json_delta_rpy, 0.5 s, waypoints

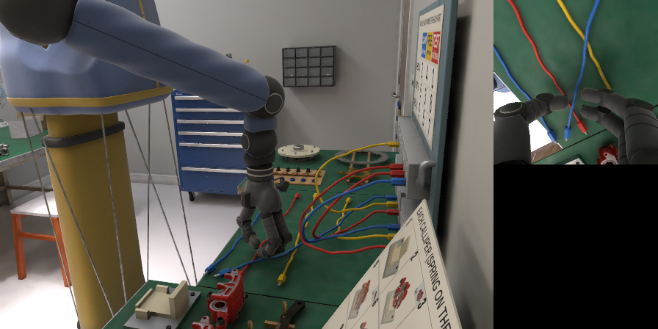R 696 -297 35, -1 -2 -100, 89 -46 0, 18, tips 0 -22 159, 15 17 160, -15 19 160. Base. Camera 1048 -1067 499, -42 86 -29, 90 43 -5

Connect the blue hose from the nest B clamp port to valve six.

{"arm": {"position": {"x": 9.8, "y": 13.9, "z": -27.3}, "rotation": {"roll": -0.5, "pitch": -0.2, "yaw": -5.3}, "grip": 0.06, "thumb": {"thumb_x": 0.0, "thumb_y": 5.6, "thumb_z": -1.7}, "index": {"index_x": 0.0, "index_y": -3.8, "index_z": -1.4}, "middle": {"middle_x": 0.0, "middle_y": -4.0, "middle_z": -1.5}}}
